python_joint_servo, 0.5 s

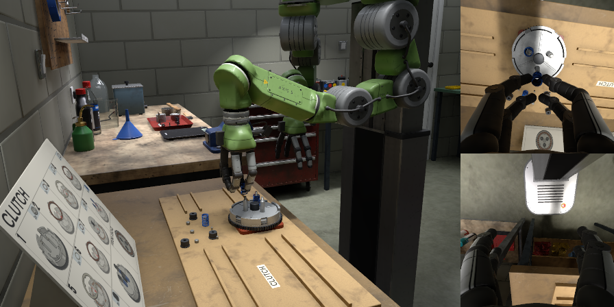R joints -48 -68 42 136 124 143 82, 148 -121 56, 0 0 -100, 0 100 0, 126, tips 18 -74 147, 18 74 147, -18 74 147, -18 -74 147. L joints -2 -23 89 47 61 -149 -27, 479 180 115, 1 0 -100, 0 100 0, 14, tips 18 14 146, 18 -16 147, -18 -8 145, -18 10 145. Torso joints 721. Base. Camera 819 993 430, -36 -90 -26, -92 38 -4
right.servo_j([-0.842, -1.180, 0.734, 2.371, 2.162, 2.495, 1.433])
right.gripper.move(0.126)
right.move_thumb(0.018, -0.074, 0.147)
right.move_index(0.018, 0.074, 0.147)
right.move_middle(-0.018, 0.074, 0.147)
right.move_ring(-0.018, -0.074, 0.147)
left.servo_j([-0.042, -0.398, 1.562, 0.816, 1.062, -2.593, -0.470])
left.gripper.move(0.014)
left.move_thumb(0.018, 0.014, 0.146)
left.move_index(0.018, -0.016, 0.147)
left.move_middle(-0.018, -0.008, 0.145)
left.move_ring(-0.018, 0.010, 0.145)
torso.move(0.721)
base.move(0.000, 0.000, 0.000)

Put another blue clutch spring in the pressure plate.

right.servo_j([-0.842, -1.180, 0.733, 2.369, 2.167, 2.488, 1.438])
left.servo_j([-0.041, -0.384, 1.491, 0.859, 1.049, -2.580, -0.482])
left.gripper.move(0.000)
left.move_thumb(0.018, 0.010, 0.145)
left.move_index(0.018, -0.011, 0.145)
left.move_middle(-0.018, -0.009, 0.145)
torso.move(0.722)
